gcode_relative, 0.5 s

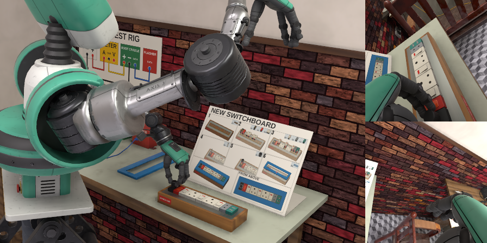R 475 -147 607, 0 0 -100, 100 0 0, 96, tips 15 -12 123, 21 106 124, 4 106 125, -13 107 122, -28 104 102. L 420 234 72, 0 0 -100, -62 79 0, 13, tips 15 -32 124, 24 -61 125, 6 -59 125, -10 -42 57, -21 -41 51. Base. Camera -129 -1067 744, 38 87 -31, 92 -38 6

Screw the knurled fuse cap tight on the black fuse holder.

T2 G91 G1 X0.4 Y-1.8 Z0.2 A-0.2 B-0.3 C-48.6 S0.2
T2 M100 (ring) 0.3 -1.0 -0.8
T2 M100 (little) -0.7 -1.3 -1.2
